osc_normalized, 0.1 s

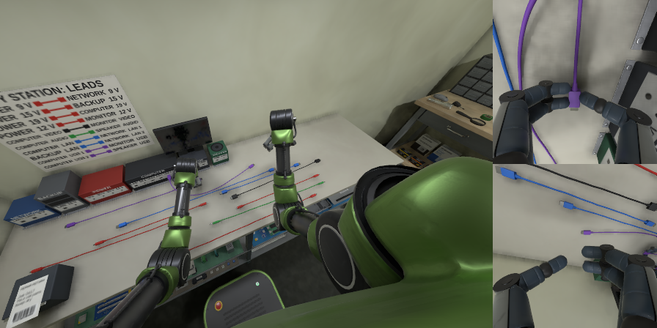R 584 -380 1045, 27 12 -95, -38 92 1, 19, tips 0 -19 130, 12 17 131, -12 17 131. L 664 7 862, 4 -5 -100, 100 -1 4, 11, tips 0 14 129, 12 -14 131, -12 -14 131. Base. Head -24 50. Camera 105 -32 1601, 58 -26 -77, -41 -91 0

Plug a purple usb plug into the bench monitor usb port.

[0.000, 0.000, 0.000, 0.000, 0.000, 0.000, 0.69, 0.000, 0.000, 0.000, 0.000, 0.000, 0.000, 0.000, 0.000, 0.000, -0.030, -0.107, 0.015, -0.009, -0.004, -0.054, 1.00, 0.000, 0.000, 0.000, 0.000, 0.000, 0.000, 0.000, 0.000, 0.000, 0.000, 0.000, 0.000, 0.000, 0.000]
